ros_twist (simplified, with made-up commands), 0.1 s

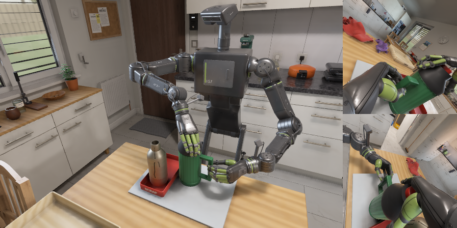R 492 6 201, 0 -1 -100, 68 73 -1, 96, tips 15 -21 118, 21 111 122, 4 115 120, -13 116 117, -28 112 97. L 501 103 129, -4 -99 -14, -100 4 0, 16, tips 15 -31 124, 21 -62 125, 4 -62 125, -13 -63 121, -27 -59 110. Base. Camera 1141 280 703, -78 -43 -45, -46 88 -5

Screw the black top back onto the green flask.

right_twist: {linear: {x: -0.008, y: -0.007, z: -0.003}, angular: {x: 0.02, y: -0.03, z: 1.34}}
right_gripper: {position: 0.096}
right_thumb: {thumb_x: 0.000, thumb_y: 0.000, thumb_z: 0.000}
right_index: {index_x: 0.000, index_y: 0.000, index_z: 0.000}
right_middle: {middle_x: 0.000, middle_y: 0.000, middle_z: 0.000}
right_ring: {ring_x: 0.000, ring_y: 0.000, ring_z: 0.000}
right_little: {little_x: 0.000, little_y: 0.000, little_z: 0.000}
left_twist: {linear: {x: 0.000, y: 0.000, z: 0.000}, angular: {x: 0.00, y: 0.00, z: 0.00}}
left_gripper: {position: 0.001}
left_thumb: {thumb_x: 0.000, thumb_y: 0.000, thumb_z: 0.000}
left_index: {index_x: 0.000, index_y: 0.000, index_z: 0.000}
left_middle: {middle_x: 0.000, middle_y: 0.000, middle_z: 0.000}
left_ring: {ring_x: 0.000, ring_y: 0.000, ring_z: 0.000}
left_little: {little_x: 0.000, little_y: 0.000, little_z: 0.000}
cmd_vel: {linear: {x: 0.000, y: 0.000}, angular: {z: 0.00}}
